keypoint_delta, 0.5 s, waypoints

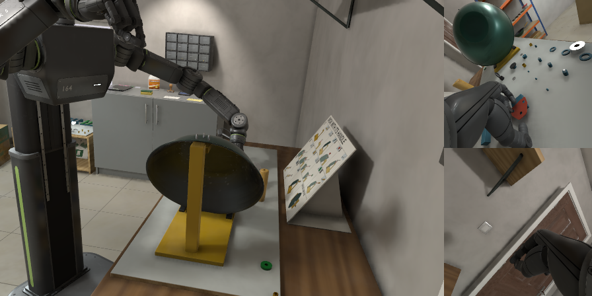R -143 28 600, 56 77 -30, 68 -63 -36, 0, tips 8 41 101, 17 41 105, 5 37 57, -8 35 51, -18 34 46. L 73 513 1185, 0 100 -2, 15 2 99, 25, tips 13 -13 90, 13 -66 92, 5 -37 62, -8 -34 55, -18 -32 50. Base. Camera 538, 3 33 94, 100 -8 0

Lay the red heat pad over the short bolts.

R500500500t501499500i500501500m500500500r500500500l500500500 L498497488500501505499501496t500500501i500500499m500500499r500500500l500500499 B500500500
